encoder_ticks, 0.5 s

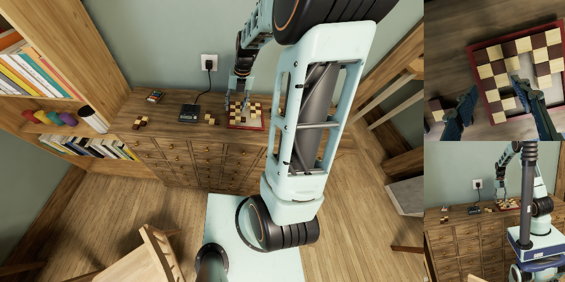R joints -14 26 -6 100 3 54 7, 518 77 54, 1 0 -100, 0 -100 0, 65. Torso joints 425. Base. Head 6 57. Camera -10 142 547, 54 5 -84, 10 -100 0
1888,2341,1976,3185,2085,2661,2122,65,425,0,0,2048,2113,2699

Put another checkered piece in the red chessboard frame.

1815,2322,2082,3152,2033,2711,1945,65,425,0,0,2048,2113,2698
